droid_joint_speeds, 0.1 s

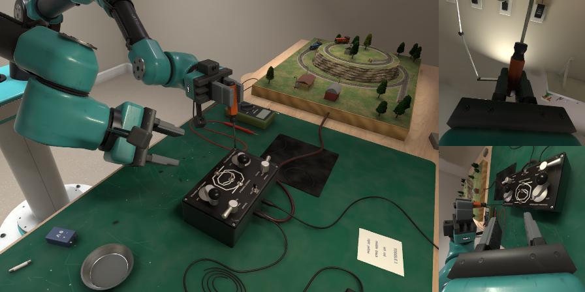R joints -1 63 37 37 47 156, 926 -160 149, 56 66 -50, 25 -71 -66, 44. L joints -16 67 58 -4 -32 -17, 963 3 195, 95 -32 6, 31 95 2, 17. Camera 1196 -489 465, -37 71 -60, 87 49 4

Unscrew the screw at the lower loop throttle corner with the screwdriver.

[0.00, 0.00, -0.01, 0.00, 0.00, 0.00, 0.53, -0.13, 0.15, -0.46, 1.62, -0.19, -1.33, 1.00]
